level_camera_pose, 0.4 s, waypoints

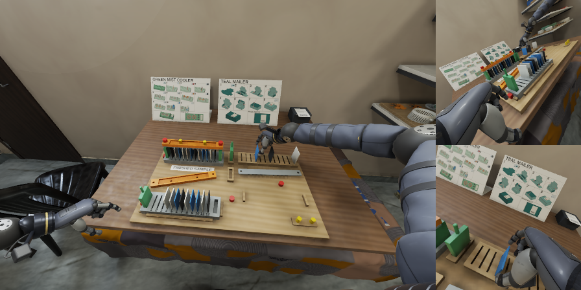R 201 531 580, -33 94 2, 8 0 100, 47, tips 15 4 124, 15 89 125, 6 43 74, -10 40 66, -21 39 59. L -379 555 239, 42 90 10, -52 32 -79, 47, tips 15 -4 124, 15 -88 126, 6 -43 74, -10 -40 66, -22 -39 59. Base. Head -10 41. Camera 1437, 0 66 75, 100 0 0
R550633395467594502508500600047t500500500i500500500m500500500r500500500l500500500 L405639310542590510448532421047t500500500i500500500m500500500r500500500l500500500 B500500500 E500500

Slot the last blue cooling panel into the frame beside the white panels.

R550634395468595503508500600047 Li500499500m500500499
